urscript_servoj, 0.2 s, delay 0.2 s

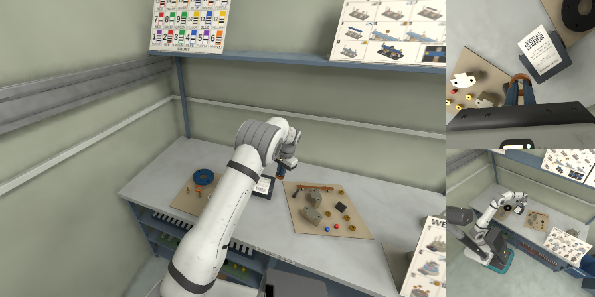R joints 113 47 73 0 60 19, -196 -606 172, 0 0 -100, 75 -66 0, 9. Torso joints 592. Base. Head -77 36. Camera -58 65 780, 18 -79 -58, -98 -22 0
servoj([1.9698, 0.8235, 1.2694, -0.0016, 1.0532, 0.3261])
rq_move(235)
set_torso([0.592])
set_base([0.000, 0.000, 0.0000])
set_head([-1.3497, 0.6249])

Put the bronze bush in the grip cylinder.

rq_move(224)
set_base([-0.080, -0.001, -0.0201])
